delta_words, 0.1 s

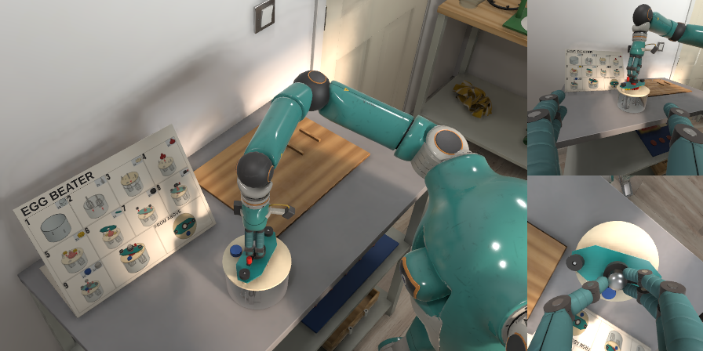R -17 1006 761, 0 100 0, -8 0 -100, 18, tips 0 -17 145, 12 18 146, -12 18 146. L 64 971 425, -49 7 87, 87 0 49, 126, tips 0 75 145, 12 -74 147, -12 -74 147. Base. Camera 1170, 0 72 70, 100 0 0

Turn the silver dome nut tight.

R right 0 ccw 1 close 15t500507497i500494498m500494498
